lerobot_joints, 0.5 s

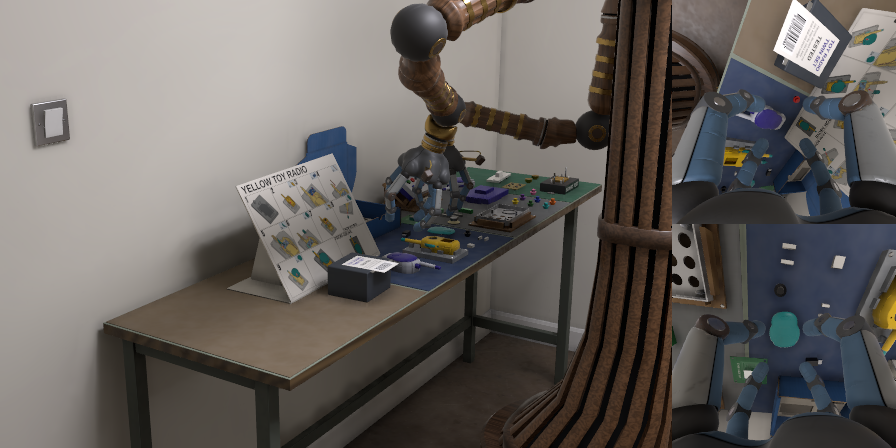R joints -18 1 -7 103 0 -103 -27, 496 -43 85, 0 0 -100, 61 79 0, 79, tips 0 -49 179, 50 0 179, 0 49 179, -49 0 179. L joints 79 79 -147 136 15 -69 -20, 391 353 168, 33 12 -94, 22 96 20, 80, tips 0 50 179, 50 0 179, 0 -50 179, -50 0 179. Torso joints 564. Base. Camera -689 2228 783, 54 -79 -28, -83 -56 -1
{"right_j1.pos": -18.3, "right_j2.pos": 0.6, "right_j3.pos": -7.1, "right_j4.pos": 102.8, "right_j5.pos": 0.2, "right_j6.pos": -103.2, "right_j7.pos": -27.1, "right_grip.pos": 40, "right_thumb_x.pos": 0.0, "right_thumb_y.pos": -49.4, "right_thumb_z.pos": 178.8, "right_index_x.pos": 49.9, "right_index_y.pos": -0.4, "right_index_z.pos": 178.8, "right_middle_x.pos": 0.3, "right_middle_y.pos": 49.3, "right_middle_z.pos": 178.7, "right_ring_x.pos": -49.3, "right_ring_y.pos": 0.3, "right_ring_z.pos": 178.6, "left_j1.pos": 79.1, "left_j2.pos": 78.7, "left_j3.pos": -146.5, "left_j4.pos": 136.3, "left_j5.pos": 14.5, "left_j6.pos": -68.7, "left_j7.pos": -19.8, "left_grip.pos": 41, "left_thumb_x.pos": 0.0, "left_thumb_y.pos": 49.7, "left_thumb_z.pos": 178.9, "left_index_x.pos": 49.6, "left_index_y.pos": 0.4, "left_index_z.pos": 178.9, "left_middle_x.pos": -0.1, "left_middle_y.pos": -49.7, "left_middle_z.pos": 179.0, "left_ring_x.pos": -49.7, "left_ring_y.pos": -0.2, "left_ring_z.pos": 178.9, "t1.pos": 564.4, "forward.pos": 0.0, "left.pos": 0.0, "turn_left.pos": 0.0}

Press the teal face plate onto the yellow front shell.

{"right_j1.pos": -18.3, "right_j2.pos": 0.5, "right_j3.pos": -7.2, "right_j4.pos": 96.0, "right_j5.pos": 0.1, "right_j6.pos": -96.3, "right_j7.pos": -27.5, "right_grip.pos": 40, "right_thumb_x.pos": 0.0, "right_thumb_y.pos": -49.5, "right_thumb_z.pos": 178.7, "right_index_x.pos": 50.0, "right_index_y.pos": -0.4, "right_index_z.pos": 178.7, "right_middle_x.pos": 0.3, "right_middle_y.pos": 49.4, "right_middle_z.pos": 178.6, "right_ring_x.pos": -49.4, "right_ring_y.pos": 0.3, "right_ring_z.pos": 178.6, "left_j1.pos": 79.1, "left_j2.pos": 78.7, "left_j3.pos": -146.5, "left_j4.pos": 136.3, "left_j5.pos": 14.5, "left_j6.pos": -68.7, "left_j7.pos": -19.8, "left_grip.pos": 41, "left_thumb_x.pos": 0.0, "left_thumb_y.pos": 49.0, "left_thumb_z.pos": 178.8, "left_index_x.pos": 49.3, "left_index_y.pos": 0.5, "left_index_z.pos": 178.8, "left_middle_x.pos": -0.1, "left_middle_y.pos": -49.4, "left_middle_z.pos": 178.9, "left_ring_x.pos": -49.8, "left_ring_y.pos": -0.1, "left_ring_z.pos": 178.8, "t1.pos": 564.4, "forward.pos": 0.0, "left.pos": 0.0, "turn_left.pos": 0.0}
